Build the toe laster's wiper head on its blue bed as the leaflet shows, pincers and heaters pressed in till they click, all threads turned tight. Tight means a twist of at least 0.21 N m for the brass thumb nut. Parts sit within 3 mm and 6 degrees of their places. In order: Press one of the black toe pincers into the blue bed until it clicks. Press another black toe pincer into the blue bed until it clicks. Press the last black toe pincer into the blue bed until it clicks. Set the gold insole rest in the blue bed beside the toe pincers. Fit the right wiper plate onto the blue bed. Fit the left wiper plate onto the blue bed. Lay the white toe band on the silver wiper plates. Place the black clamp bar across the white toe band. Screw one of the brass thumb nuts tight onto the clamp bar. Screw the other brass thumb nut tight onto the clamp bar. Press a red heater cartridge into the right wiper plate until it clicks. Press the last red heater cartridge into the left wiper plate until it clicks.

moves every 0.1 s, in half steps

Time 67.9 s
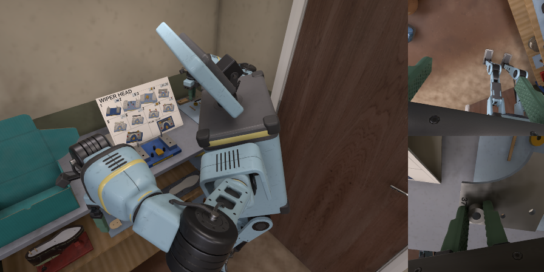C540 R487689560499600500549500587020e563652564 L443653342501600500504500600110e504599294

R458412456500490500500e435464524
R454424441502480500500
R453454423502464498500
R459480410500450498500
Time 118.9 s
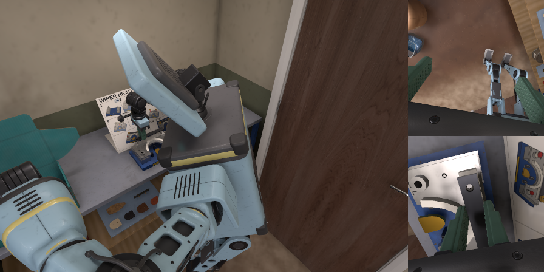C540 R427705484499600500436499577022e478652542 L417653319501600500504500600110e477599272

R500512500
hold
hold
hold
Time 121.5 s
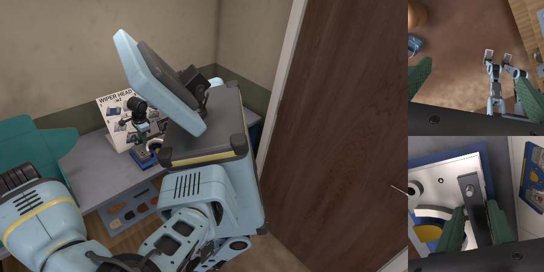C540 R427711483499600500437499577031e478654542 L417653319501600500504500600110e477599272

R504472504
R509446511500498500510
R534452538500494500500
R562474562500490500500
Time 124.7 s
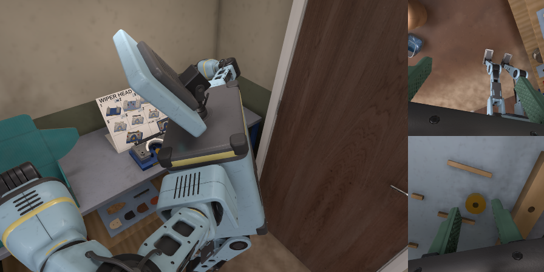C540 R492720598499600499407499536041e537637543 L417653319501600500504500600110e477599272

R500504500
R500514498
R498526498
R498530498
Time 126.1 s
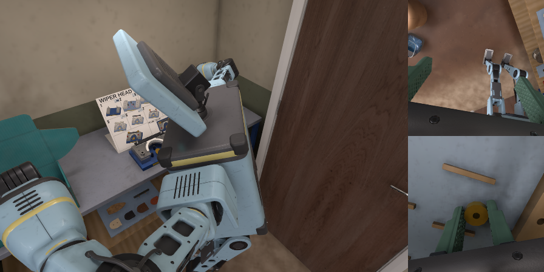C540 R491727597499600499406499535029e535638544 L417653319501600500504500600110e477599272

R500480500
R500456498
R499430492500496500500
R498416482500490500500e536484485
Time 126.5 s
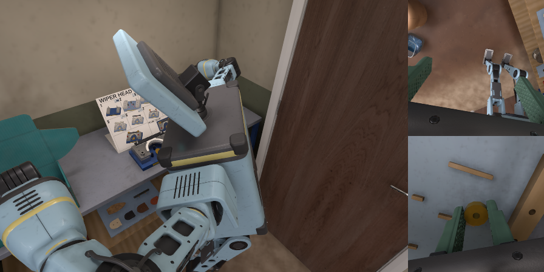C540 R491718597499600500406499534029e538635542 L417653319501600500504500600110e477599272

R496416461500480500500e542478480
R494428441498468500500e545474476
R492450419498454500500e545476472
R489472406500446502500e545482472
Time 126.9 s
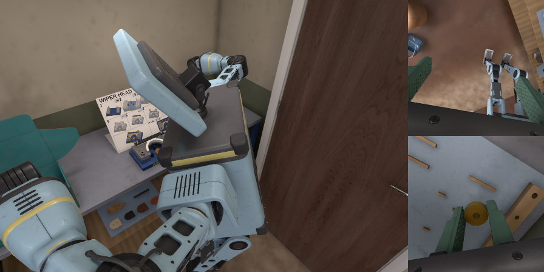C540 R490702585499600500401499511029e548630537 L417653319501600500504500600110e477599272

R488490398498444502500e539488474
R486496398498444500500e532490477
R482500398498442500500e524494482
R478498399498440502500e517496488
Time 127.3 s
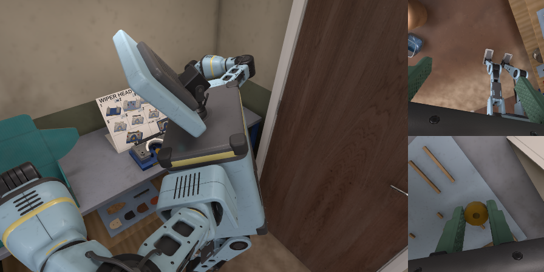C540 R487701563499600500405499469029e555628532 L417653319501600500504500600110e477599272

R472498401498440502500e507498495
R467498402500442500500e496500504
R461498406500442500500e485502513
R455496407498440502500e472506521
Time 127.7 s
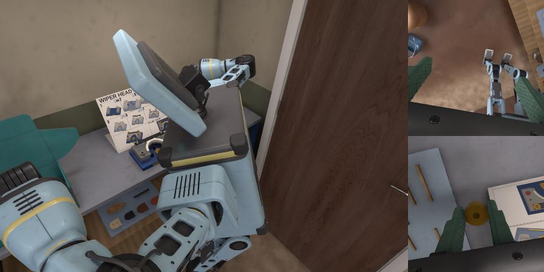C540 R480700542499600500427500431029e555628532 L417653319501600500504500600110e477599272

R451498411498440500500e457510530
R446496414500442500500e442514535
R440498418500442500500e426520541
R435498421500444500500
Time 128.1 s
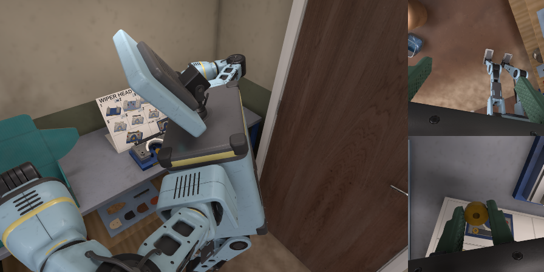C540 R468699523499600500465500406029e542631540 L417653319501600500504500600110e477599272

R431498425500444500500
R433498427498444500500
R435498429498448502500
R444504436500454502500
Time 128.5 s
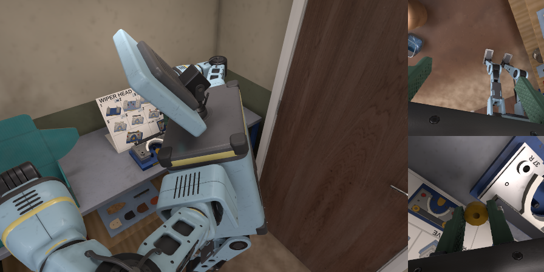C540 R454699507499600500505500400029e520637547 L416653319501600500504500600110e477598272

R460520454500466500500
R476530474500480500500
R489522489
hold
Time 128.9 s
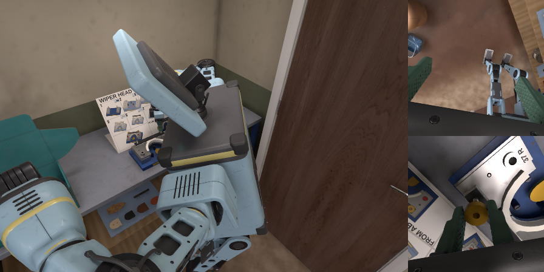C540 R447703501499600500523500403029e508641548 L416653319501600500504500600110e477598272

hold
hold
R504504500
R508510503
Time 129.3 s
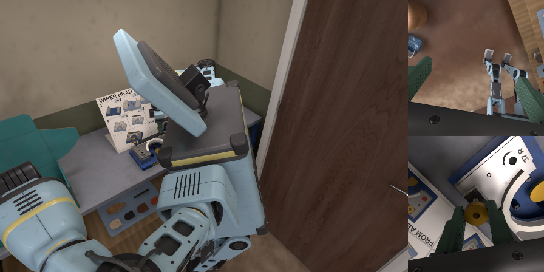C540 R448704501499600500523500403029e508641548 L417653319501600500504500600110e477598272

R506514503
R502514500500498500500
R500516500
R500516500
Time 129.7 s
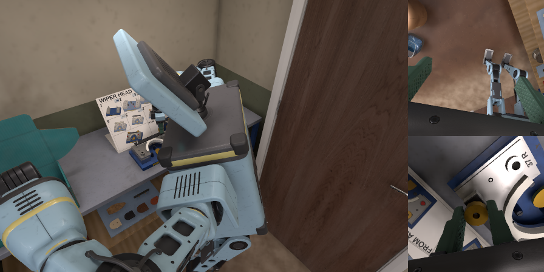C540 R448707501499600500523500403029e508641548 L417653319501600500504500600110e477599272

R500510500
hold
hold
hold
R500504500500546500500
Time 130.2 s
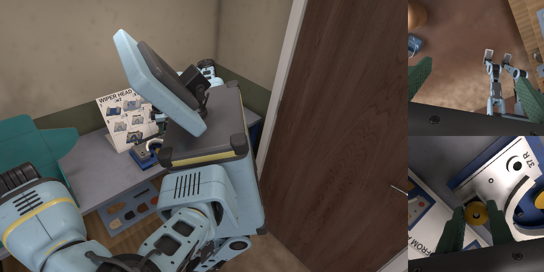C540 R448708501499600500523500403029e508641548 L417653319501600500504500600110e477599272

R500504500500590498500
R500504500500608498500
R500504502500610500500
R500504502500610500500
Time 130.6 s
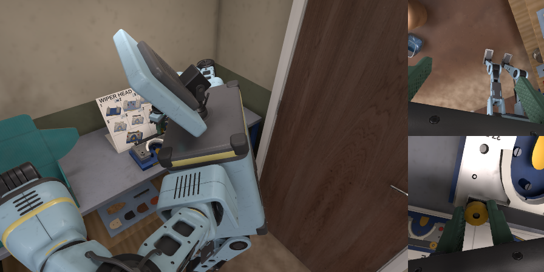C540 R448708500499600500453500412029e508641548 L417653319501600500504500600110e477599272

R500504502500610500500
R502504504500608500500
R502504504500610500500
R502504504500610498500
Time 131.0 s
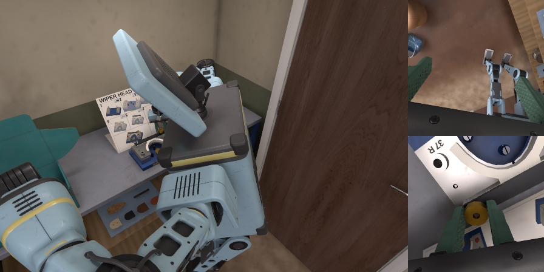C540 R448708500499600500404499473029e508641548 L416653319501600500504500600110e477598272

R502504504500610498500
R504504504500610500500
R504504504500610498500
R504504504500610498500
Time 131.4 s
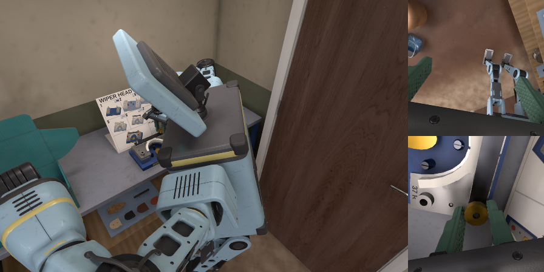C540 R448708500498600500409499542029e508641548 L416653319501600500504500600110e477598272

R506502505500610498500
R506502505500610498500e502508500 Le500500500
R506502503500610498500
R506502503500616498500
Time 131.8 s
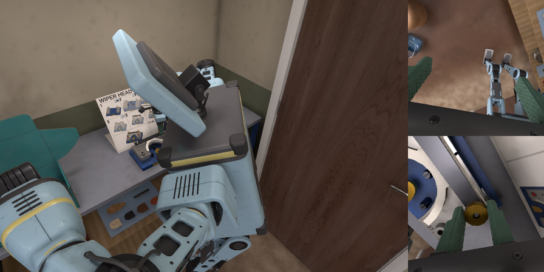C540 R448708501498600500477499597029e508642548 L416653319501600500504500600110e477599272

R506502503498612498500
R506502501498608498500
R506502501498610498500
R506502499498610498500
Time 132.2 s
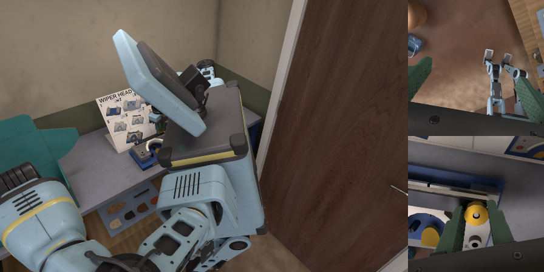C540 R448708501498600501556500583029e508642548 L416653319501600500504500600110e477599272

R506502499498610498500
R506502499498610498500
R504502498498610498500
R504502498498608500500
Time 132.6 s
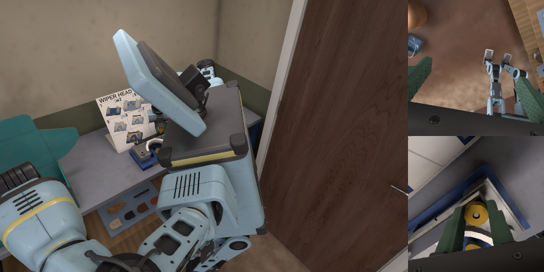C540 R448708501499600501596501527029e508642548 L416653319501600500504500600110e477599272

R504502496498600500500
R502502496500564498500
R502502496500524500500
hold
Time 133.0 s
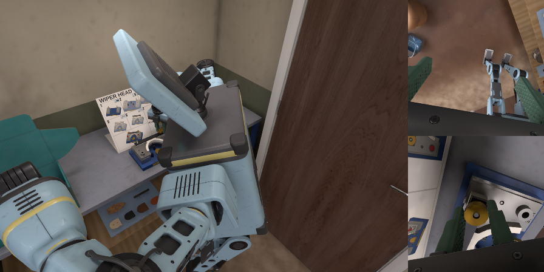C540 R448708501499600501595501469029e508641548 L417653320501600500504500600110e477599272

hold
R502502498498500500510
R502502498498500500507
hold
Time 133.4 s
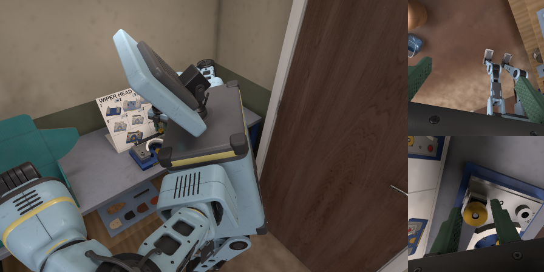C540 R448709501499600500595501469039e508641548 L417653319501600500504500600110e477599272

hold
R500500500500494500500
R500500500500456500500
R500500500500414500500
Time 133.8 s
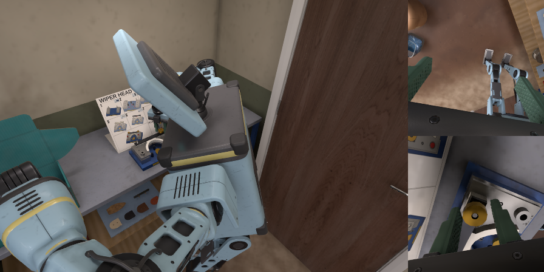C540 R448709501499600500598501482036e508641548 L417653319501600500504500600110e477599272

R500500500500396500500
R500500500500392500500
R500500500500390500500
R498500500500390500500
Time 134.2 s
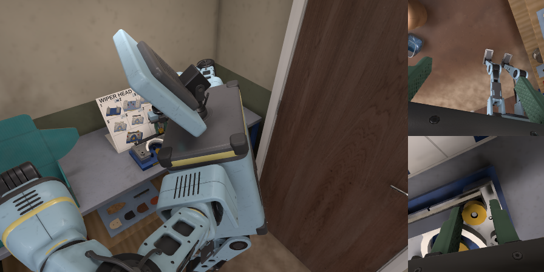C540 R448709501499600500581501559036e508641548 L417653319501600500504500600110e477599272

R500500500500392500500
R500500500500392500500
R500498500500392500500
R500500500500392500500
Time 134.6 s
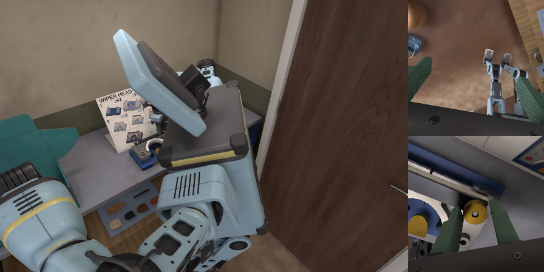C540 R448708501499600500513500599036e508641548 L417653319501600500504500600110e477599272

R500500500500392500500e502506500 Le500500500
R500500500500392500500
R498500500500390502500
R500502500500390500500
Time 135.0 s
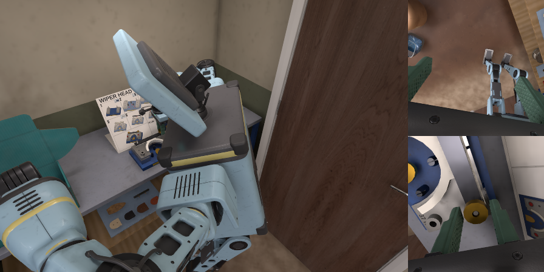C540 R448708501499600500437499577036e508642548 L417653319501600500504500600110e477599272

R500500500500392500500
R500500500500392500500
R500500500500392500500
R500500500500392500500
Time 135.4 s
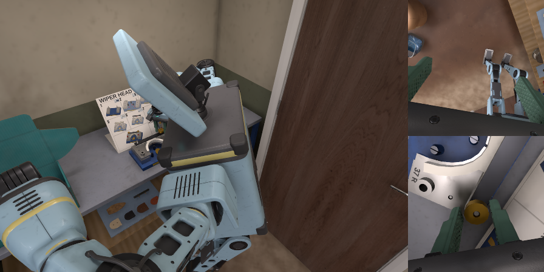C540 R448708501500600500400500507036e508641548 L417653319501600500504500600110e477599272

R500498500500392502500
R500500500500392502500
R500500500500392500500
R500500500500390500500
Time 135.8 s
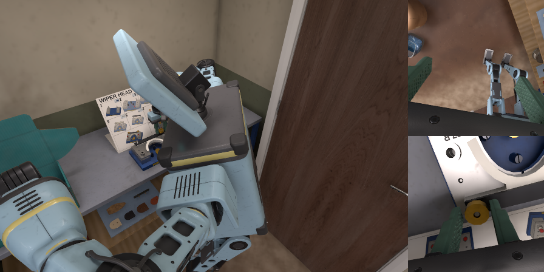C540 R448708501499600500426499433036e508641548 L417653319501600500504500600110e477599272

R500500500500390500500
R500500500500392500500
R500500500500392500500
R500500500500400500500
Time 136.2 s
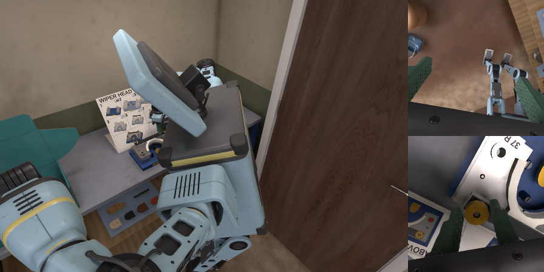C540 R448708501500600500499500400036e507641548 L417653319501600500504500600110e477599272

R500500500500436500500
hold
hold
R500500500500500500464
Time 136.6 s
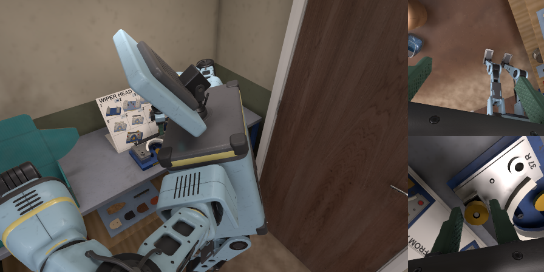C540 R448708501500600500527500404036e507641548 L417653319501600500504500600110e477599272

hold
hold
hold
R500500500500508500500
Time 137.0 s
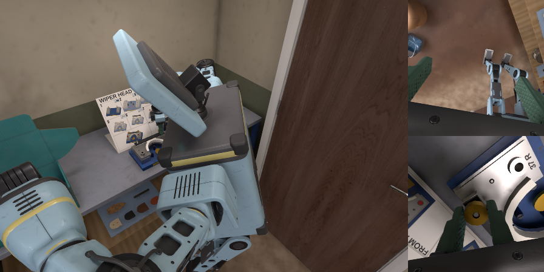C540 R448708501500600500527500404029e507641548 L417653319501600500504500600110e477599272

R500500500500546500500
R500500500500586500500
R500500502500604500500e504506500 Le500500500
R500500502500608500500
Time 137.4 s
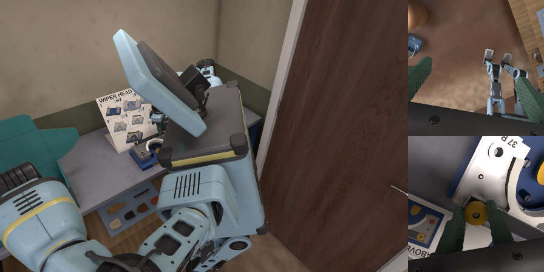C540 R448708501500600500476500403029e508641548 L417653319501600500504500600110e477599272

R500500502500614500500
R500500502500610500500
R500500502500608500500
R500500502500608500500
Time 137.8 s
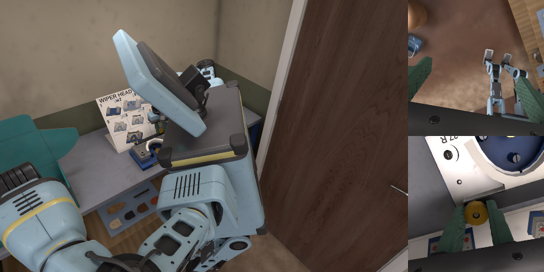C540 R448708500499600500412499452029e508642548 L417653319501600500504500600110e477599272

R502500504500610500500
R502500504500610500500
R502500504500608498500
R502500504500608498500
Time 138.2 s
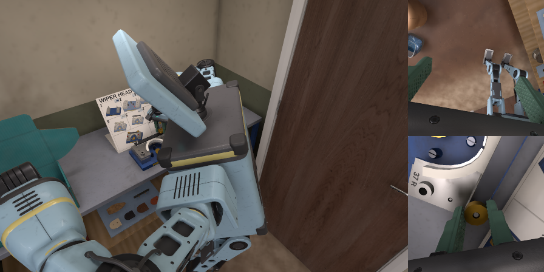C540 R448708500499600499405499531029e508641548 L416653319501600500504500600110e477599272

R502500504502610498500
R502500502502610498500
R502500500500608498500
R500500500500608500500
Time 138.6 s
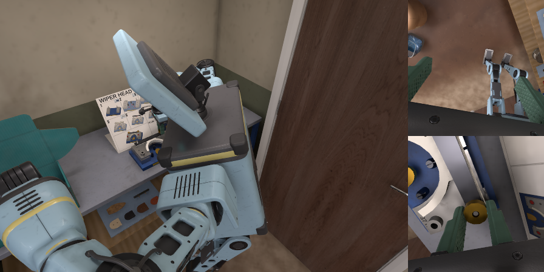C540 R448708501499600500458500591027e508641548 L417653319501600500504500600110e477599272

R500500502500608500500
R500500502500608500500
R500500502500608500500
R500500502500608500500
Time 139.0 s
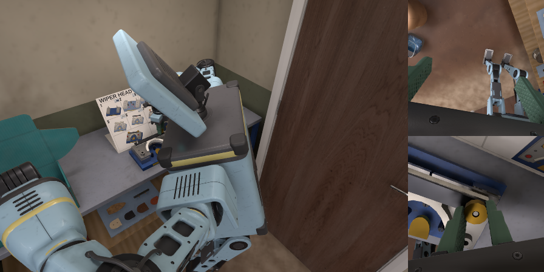C540 R448708501499600500536500593027e508641548 L417653319501600500504500600110e477599272

R500500502500608500500
R500500502500608500500
R502500502500610498500
R502500502500610498500
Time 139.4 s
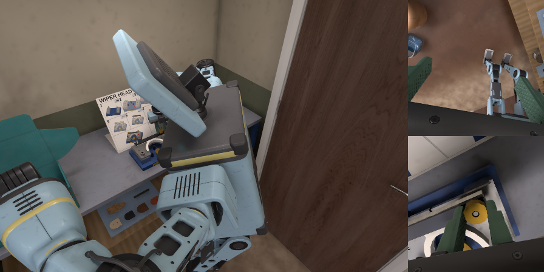C540 R448709500499600500593501537027e507641548 L417653319501600500504500600110e477599272

R502500502500608498500e502506500 Le500500500
R502500504500600498500
R502500504500564500500
R502500502500524500500
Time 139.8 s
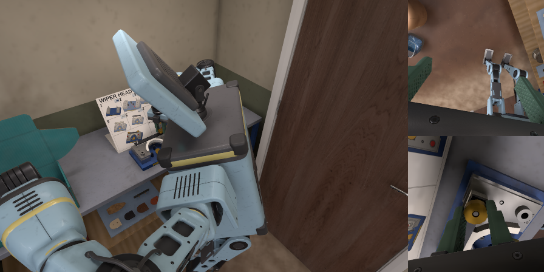C540 R448709500499600500596501471027e508642548 L417653319501600500504500600110e477599272

hold
hold
R502500502500500498510
R502500504500500498509
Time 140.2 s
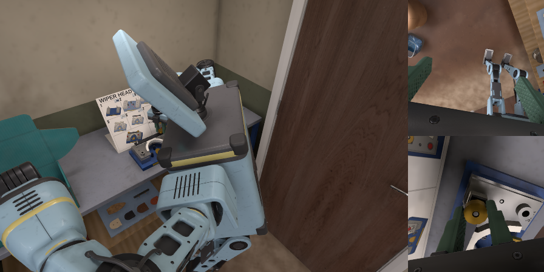C540 R448709501500600500595500469034e507642548 L416653319501600500504500600110e477599272

R502500502500498500500
hold
R500500498500492500500
R500500500500454500500
